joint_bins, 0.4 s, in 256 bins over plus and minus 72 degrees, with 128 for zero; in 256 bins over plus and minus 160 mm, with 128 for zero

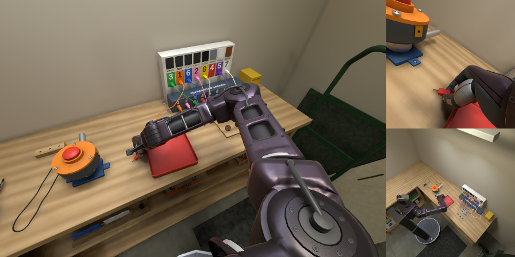R joints 82 44 -108 106 37 -47 93, 541 -88 21, 0 24 -97, 100 -1 0, 2, tips 13 28 104, 13 49 106, 6 37 56, -8 33 51, -18 33 46. Torso joints 674. Base. Head -37 46. Camera 129 -37 546, 55 -42 -72, -60 -80 1

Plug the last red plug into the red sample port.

137 131 130 134 139 122 122 0 129 134 125 129 121 125 128 129 127 128 129 127 128 129 127 128 128 128 128 128 128
